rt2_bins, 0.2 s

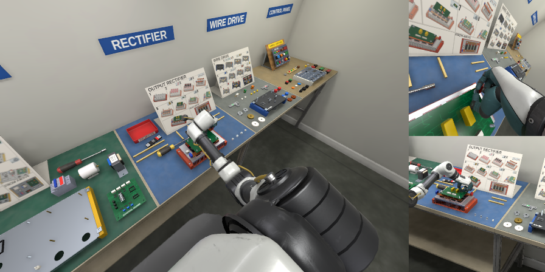R 505 -444 83, 5 -7 -100, 61 -79 9, 2, tips 18 33 107, 19 57 109, 7 43 74, -10 40 66, -21 39 59. Base. Head -39 48. Camera 52 -54 698, 52 -42 -75, -63 -77 0

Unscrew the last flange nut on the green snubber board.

0 128 128 128 128 128 128 255 128 132 126 128 127 126 128 128 127 128 128 127 128 128 127 128 128 128 128 128
